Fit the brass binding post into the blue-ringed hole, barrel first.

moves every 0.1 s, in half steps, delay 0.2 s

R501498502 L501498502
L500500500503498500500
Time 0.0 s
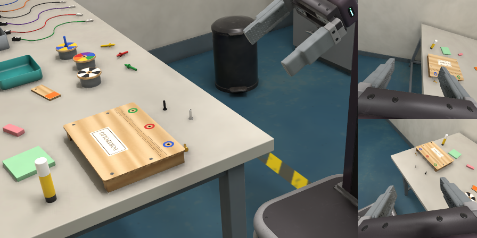C531 R500589538485558420404474499094e496487585 L525581423419551470459488590094e582487461

L490512495512490498500
L474532488526478494500
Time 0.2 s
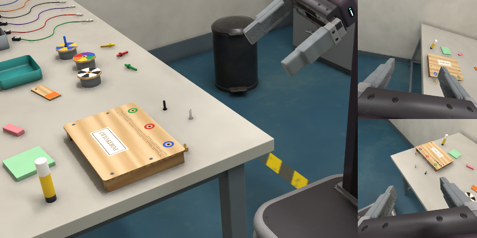C531 R500588539485558420404474499094e496487585 L525581423419551470459487590094e582487461

L457550487542462488500
L442566497556448486500
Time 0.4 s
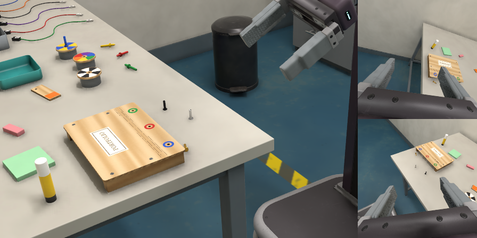C531 R500588539485558420404474499094e496487585 L523583422421553470454482587094e581487460

L432578519566434485500
L427584549572424483500
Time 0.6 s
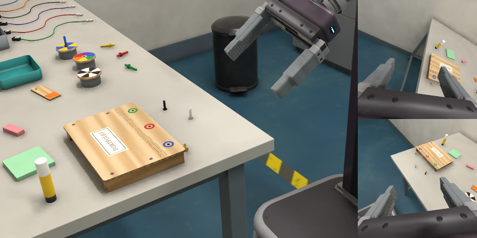C531 R500588538485558420404474499094e496487585 L517590420429563468440470574094e576489460

L428584585571418482500
L434576614567418480500
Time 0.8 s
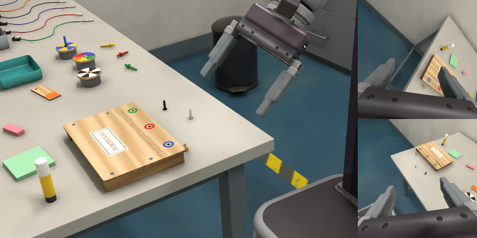C531 R500589538485558420404474499094e496487585 L507601424444577471419456538094e561494462

L447566629560424481500
L463550621545438482500
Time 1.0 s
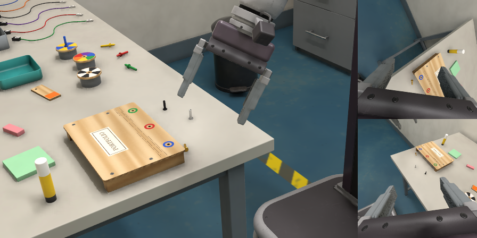C531 R500589538485558420404474499094e496487585 L499610436458588477410457499094e551498468

L478534598532458486500
L491518563519476492500
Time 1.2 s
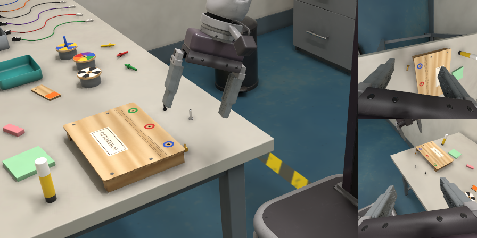C531 R500589539485558420404474499094e496487586 L495617449469594484411466470094e545502473

L499506527
hold
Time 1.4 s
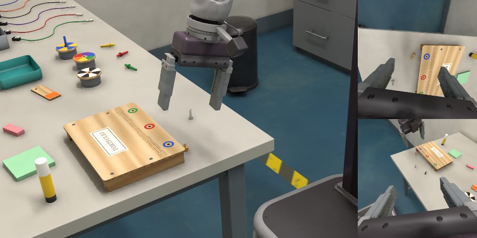C531 R500589539485558420404474499094e496487586 L493619456474596489414472458094e542504477

L500498500
hold
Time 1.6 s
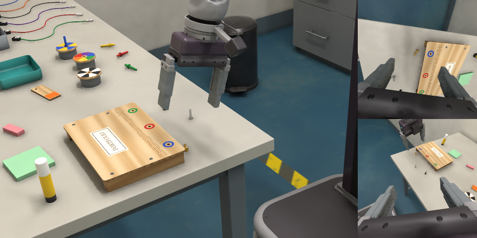C531 R500589539485558420404474499094e496487586 L494619457475596489414472458094e541504477

L500498500500498500460
L500500500504488502460
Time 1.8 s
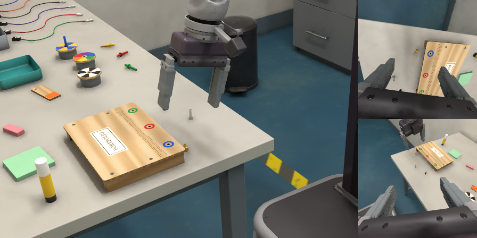C531 R500589539485558420404474499094e496487586 L493619457474596489414472458094e541504477

L498502501508472501460
L497506503514450501460
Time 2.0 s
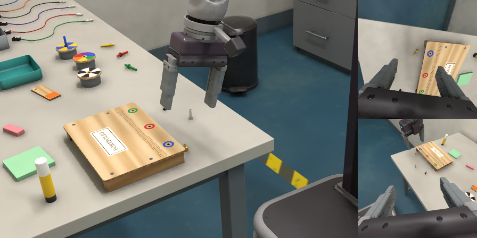C531 R500589539485558420404474499094e496487586 L493619457474596490415473454054e541504477

L497510503521430503500
L494510502522420505500
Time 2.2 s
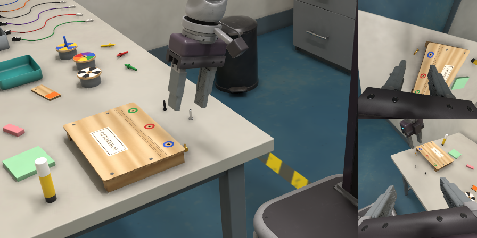C531 R500589539485558420404474499094e496487586 L493620457476597490425475438017e540505477

L494512502521414503500
L496514501523412502500
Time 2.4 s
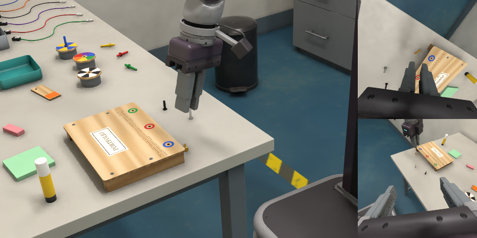C531 R500589539485558420404474499094e496487586 L492621457477597491441479422014e540506477

L496512501523410502500
L497512500520412502500
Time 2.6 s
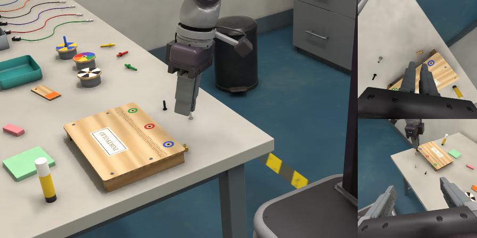C531 R500589539485558420404474499094e496487586 L491623457480598492478488403014e538509476

L501514502520412502500
L501514502520412502500
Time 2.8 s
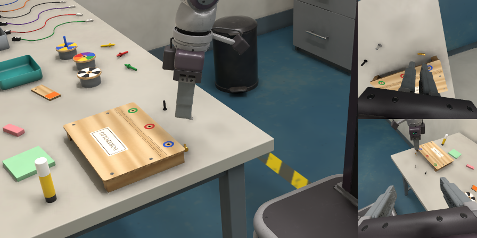C531 R500589539485558420404474499094e496487586 L490625457482598493511495401014e537511476

L501514502518412500500
L503516503516412500500
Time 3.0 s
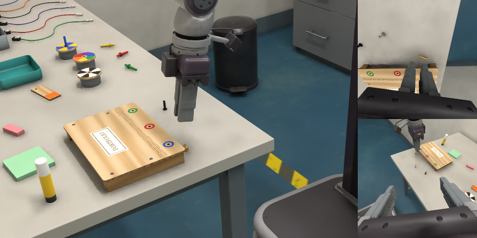C531 R500589539485558420404474499094e496487586 L490627457483598495544503410014e537513476

L503518503516412500500
L503520500514414498500
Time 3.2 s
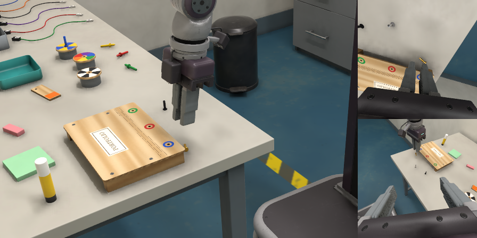C531 R500589539485558420404474499094e496487586 L490628458485599496570508429014e536514475

L502522499513420497500
L502526499513426497500
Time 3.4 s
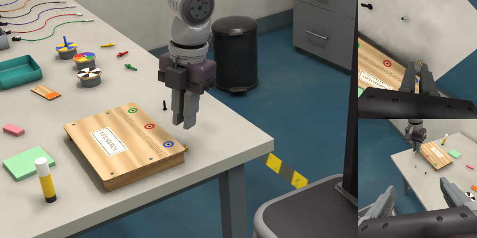C531 R500589539485558420404474499094e496487586 L490630458486599496585510449014e536516475

L502526499510436497500
L500520497506454498500
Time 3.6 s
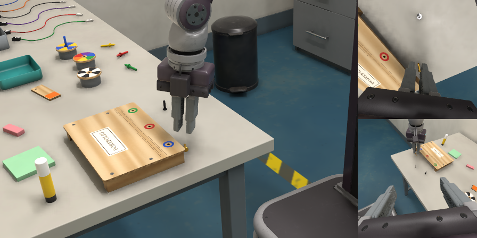C531 R500589539485558420404474499094e496487586 L490634458489599498598510483014e535521475

L500512500504472499500
L503504500502486499500
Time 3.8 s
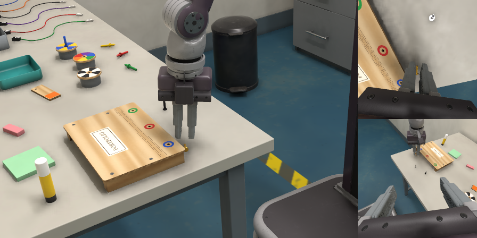C531 R500589539485558420404474499094e496487586 L490637457491600499600509502014e534524474

hold
hold
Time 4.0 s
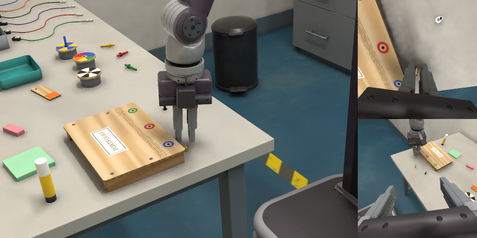C531 R500589539485558420404474499094e496487586 L490637457492600499599508509014e534525474

hold
hold
hold
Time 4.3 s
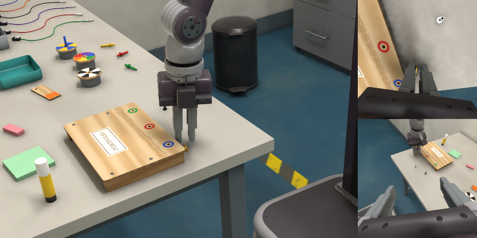C531 R500589539485558420404474499094e496487586 L490637457492600499599508509014e534525474

L503496500
hold
hold
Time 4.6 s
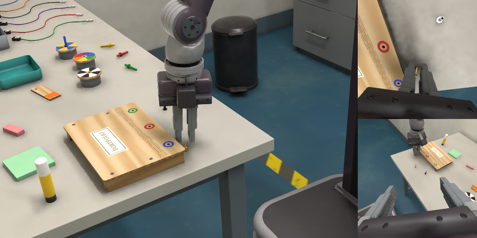C531 R500589539485558420404474499094e496487586 L490637457492600499599508509014e534524474

hold
L502502499
L502506499501500502500
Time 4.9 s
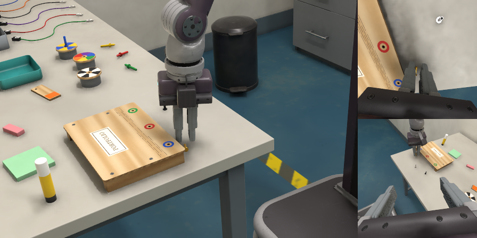C531 R500589539485558420404474499094e496487586 L490637457492600499599508508014e534524474

L502508499
L502508499
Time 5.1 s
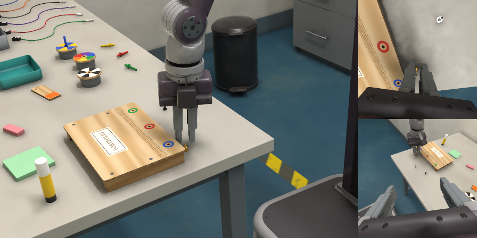C531 R500589539485558420404474499094e496487586 L490638457492600499599508508014e534525474

L503508500
L501508502500498500500
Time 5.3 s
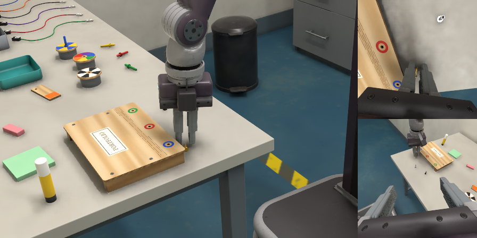C531 R500589539485558420404474499094e496487586 L490639457491600500599509508014e534526474

L501508502
L502506499
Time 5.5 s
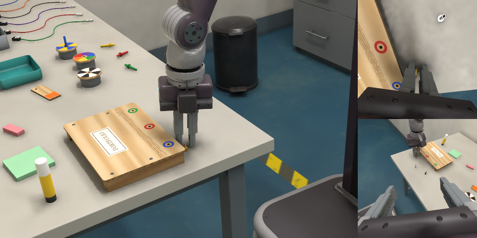C531 R500589539485558420404474499094e496487586 L490640457491600500599509509014e534527474

L503498500
hold
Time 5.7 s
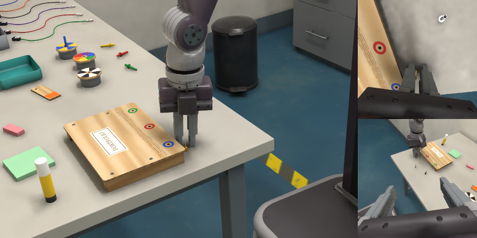C531 R500588539485558420404474499094e496487586 L490640457492600500599508509014e534528474

hold
hold
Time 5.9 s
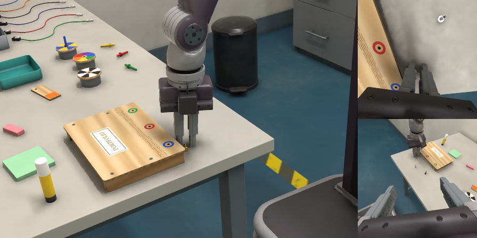C531 R500589539485558420404474499094e496487586 L490640457492600500599508509014e534528474

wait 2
L502498499498500501496
hold
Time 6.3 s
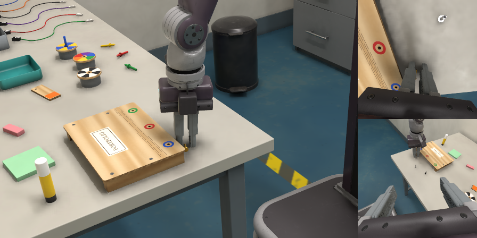C531 R500589539485558420404474499094e496487586 L490640457491600500599508509014e534528474

hold
L501498502500500500497
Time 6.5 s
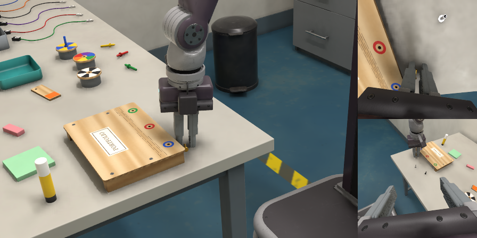C531 R500589539485558420404474499094e496487586 L490640457491600499599509509010e534528474

hold
L503498500500500500497
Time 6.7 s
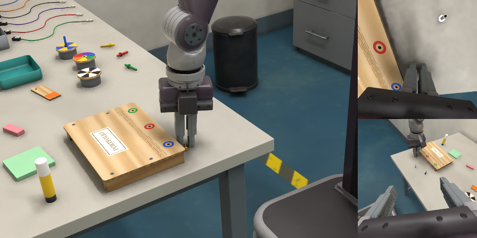C531 R500589539485558420404474499094e496487586 L490640457491600499599509509004e534528474

hold
hold
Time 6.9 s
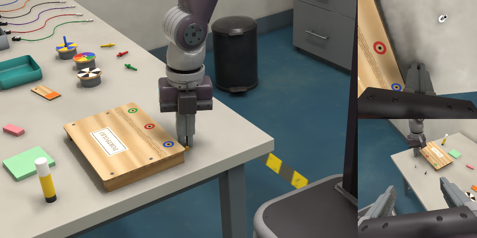C531 R500589539485558420404474499094e496487586 L490640457491600499599509509003e534528474

L502498499500500500506
L502496499500496500500
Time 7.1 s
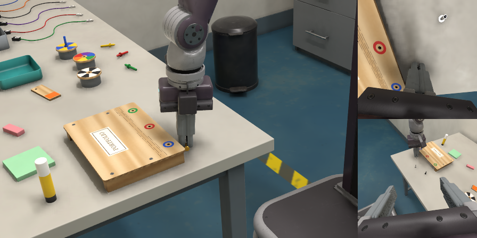C531 R500589539485558420404474499094e496487586 L490640457491600499599509509003e534528474

L501496502500486500500
L503496503500468500500
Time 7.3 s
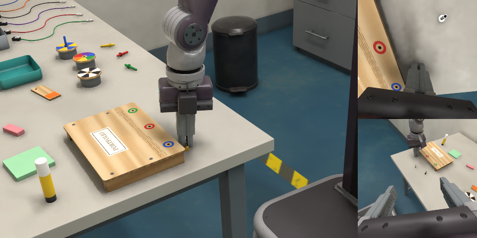C531 R500589539485558420404474499094e496487586 L490640457491600499599509510004e534528474

L503496503500452500500
L503498503501446502500
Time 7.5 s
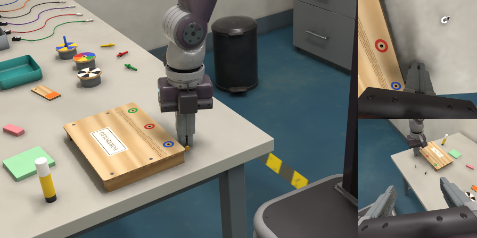C531 R500589539485558420404474499094e496487586 L490640457491600498597509521004e534527474

L503500503500450500500
L503500503500466500500
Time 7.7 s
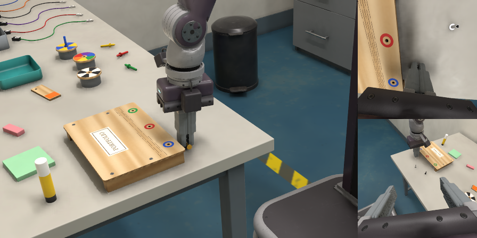C531 R500589539485558420404474499094e496487586 L490640458492600497591509541004e534527475

L501500502500482500500
L501500502
